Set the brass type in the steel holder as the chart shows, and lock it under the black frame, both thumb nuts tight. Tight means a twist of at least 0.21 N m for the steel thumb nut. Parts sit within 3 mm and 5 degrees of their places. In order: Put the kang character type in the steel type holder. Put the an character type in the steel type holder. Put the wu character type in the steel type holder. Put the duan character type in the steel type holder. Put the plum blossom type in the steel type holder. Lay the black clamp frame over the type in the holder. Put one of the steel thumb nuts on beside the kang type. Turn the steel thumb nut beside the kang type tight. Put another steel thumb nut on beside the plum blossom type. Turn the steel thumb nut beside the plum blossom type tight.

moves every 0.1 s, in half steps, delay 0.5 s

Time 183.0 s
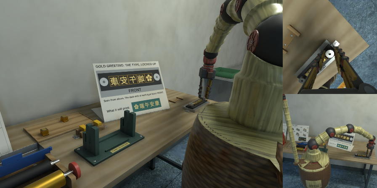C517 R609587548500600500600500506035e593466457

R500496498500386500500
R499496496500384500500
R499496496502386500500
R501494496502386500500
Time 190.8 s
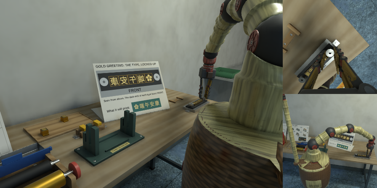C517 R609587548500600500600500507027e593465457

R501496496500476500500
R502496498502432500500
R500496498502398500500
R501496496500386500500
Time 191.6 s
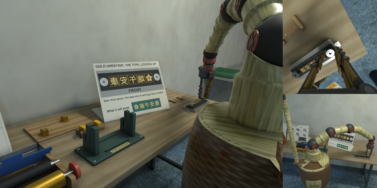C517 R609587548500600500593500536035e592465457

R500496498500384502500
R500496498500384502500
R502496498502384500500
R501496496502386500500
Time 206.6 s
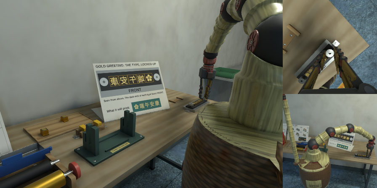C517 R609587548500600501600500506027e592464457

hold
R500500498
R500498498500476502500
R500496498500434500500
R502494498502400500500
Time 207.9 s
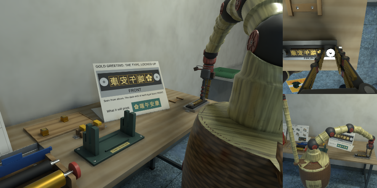C517 R609587547500600500548500588035e592465457

R502496498500388500500
R502496498500388500500
R500496498500386500500
R499496496500386500500
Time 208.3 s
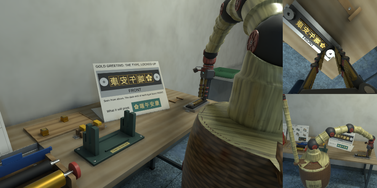C517 R609587547500600500480500598035e592465457

R501496496502388500500
R502494498502388500500
R501496496502388500500
R500494498500386500500
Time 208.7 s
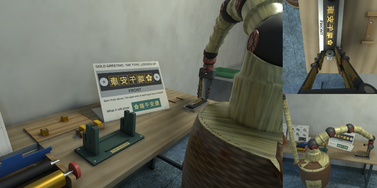C517 R609587547500600500415500553035e593465457

R501496496500386500500
R500496498502388500500
R499496496502388500500
R499496496502388500500
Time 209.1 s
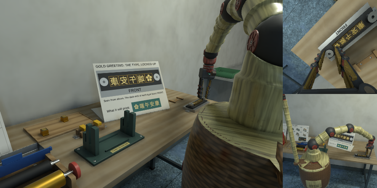C517 R609587547500600500406500466035e592465457

R502494498500388500500
R502494498500388500500
R502496498502386500500
R499496496502410500500
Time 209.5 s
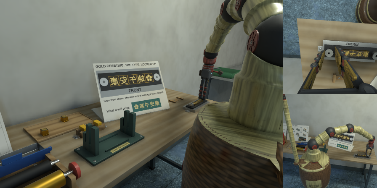C517 R609587547500600500450500413035e593465457

R499496496500454500500
hold
hold
R502496498500500500479
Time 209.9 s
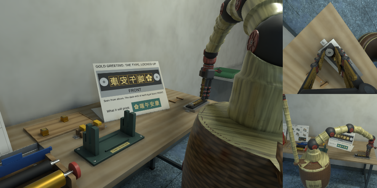C517 R609586547500600500528500404035e593465457

R501496496
hold
hold
hold
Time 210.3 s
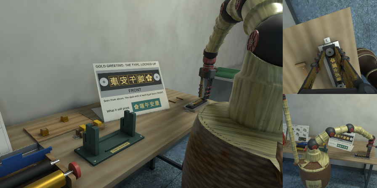C517 R609587547500600500556500417035e592465457

hold
hold
hold
hold
hold
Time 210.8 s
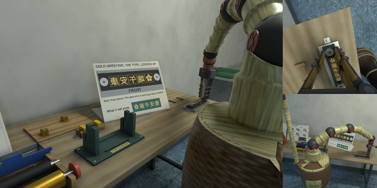C517 R609587547500600500556500417030e592465457

R501496496500526500500
R501496496500570500500
R501496496500604500500
R503496495500616500500
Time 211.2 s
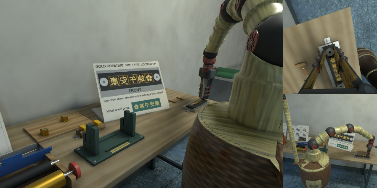C517 R609587547500600500556500417028e592465457

R503496493500618500500
R503496493500618500500
R502496491498618500500
R502496491498618500500
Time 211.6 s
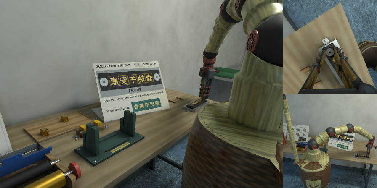C517 R609587548500600500518500402028e592465457

R502496489498618500500
R500496490498618500500
R498496492498618502500
R498496492498618502500
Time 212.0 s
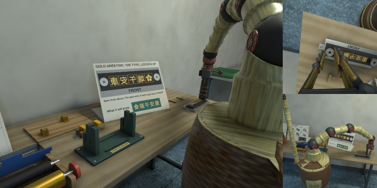C517 R609587548500600501440501420028e592464457

R498496492496620503500
R498496492496620503500
R498496492498618502500
R498496492498618502500
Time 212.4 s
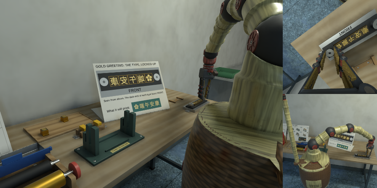C517 R609587548501600501402501481027e592464457

R496496493498620502500
R496496493498620502500
R496496493498620500500
R496496493498620500500
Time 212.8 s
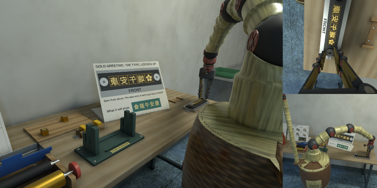C517 R609587548500600500426500567027e592464457

R498496492498614500500
R498496492498604502500
R498496492498592502500
R498496492498580500500
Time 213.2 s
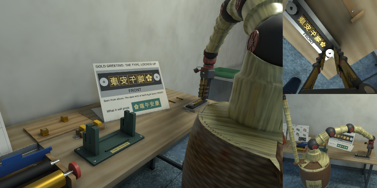C517 R609587548500600501489499599027e593464457

R498496492500556500500
R497496495500528500500
hold
hold
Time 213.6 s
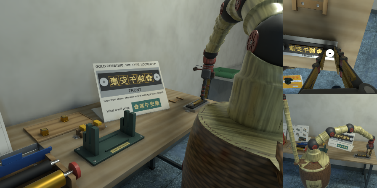C517 R609587548500600500560500580029e592464457

R498496492498532502500
R498496492498556502500
R498496492498546500500
hold
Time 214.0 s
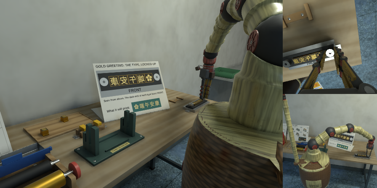C517 R609587548500600501582499557027e592464457

hold
hold
R498496490498502500515
hold
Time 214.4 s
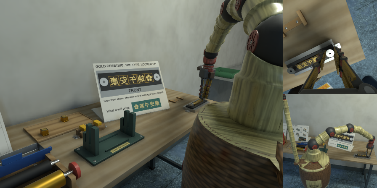C517 R609587548500600501593500537027e593464457

hold
hold
hold
R502496498
R502496498
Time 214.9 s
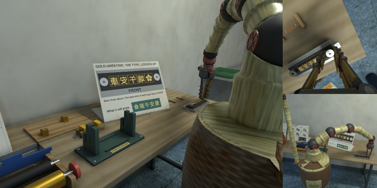C517 R609587548500600501594499534027e592464457

R502490498
R501474496500500500528
R498452492
R497430478
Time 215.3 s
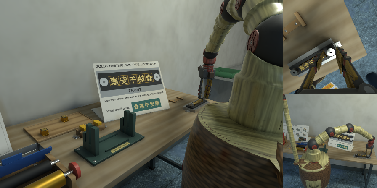C517 R609587547500600500594500533042e592464457

R493414457
R492410444
R491418449
R495442464
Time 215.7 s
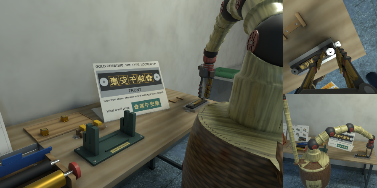C517 R609582547500600500594500533042e592461456

R499466484
R501486496
hold
hold
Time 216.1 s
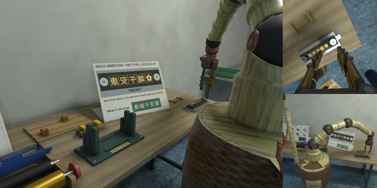C517 R607566538500600501594499533058e591443447

hold
hold
hold
hold
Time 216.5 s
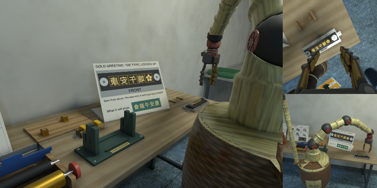C517 R607562536500600500594500533070e590440446

hold
hold
hold
hold
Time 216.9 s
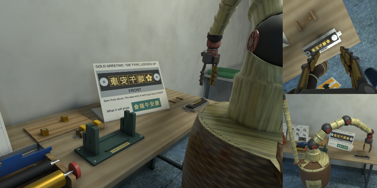C517 R607562536500600500594500533070e590440446

hold
hold
hold
hold
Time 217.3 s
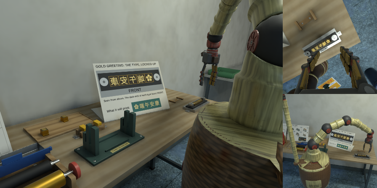C517 R607562536500600500594500533070e590440446

hold
hold
hold
hold
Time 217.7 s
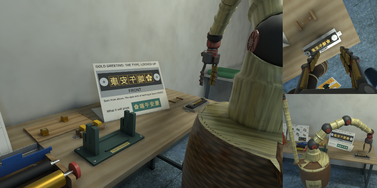C517 R607562536500600500594500533070e590440446

done
